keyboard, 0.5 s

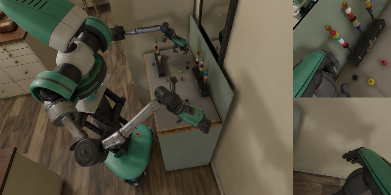R 91 707 391, 0 100 0, 97 0 -23, 96, tips 15 -12 123, 21 106 124, 4 106 125, -13 107 122, -28 104 102. L 118 895 1073, 2 100 -1, -95 2 32, 20, tips 17 -22 106, 17 -71 107, 6 -44 74, -10 -40 66, -21 -40 59. Base. Camera 1865, -11 78 61, 99 14 0

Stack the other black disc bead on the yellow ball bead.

L> d46 f104 w6 q12
